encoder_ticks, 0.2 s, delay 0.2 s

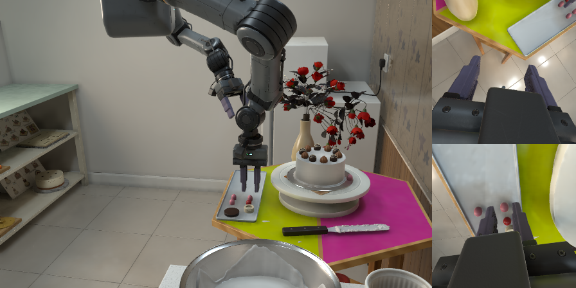R joints 67 38 -122 107 -51 -31 79, 292 -209 45, -1 -4 -100, 97 -25 0, 26. L joints 6 60 -52 132 -30 -35 50, 299 110 183, 32 -53 -78, -85 -52 0, 70. Torso joints 642. Base. Camera 150 -1261 553, 4 94 -33, 100 -5 -3
2811,2480,656,3269,1465,1699,2950,26,2118,2730,1457,3553,1705,1648,2612,70,642,0,0,2048

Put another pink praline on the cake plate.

2777,2464,653,3215,1500,1704,2918,22,2117,2731,1457,3553,1705,1648,2612,70,642,0,0,2048
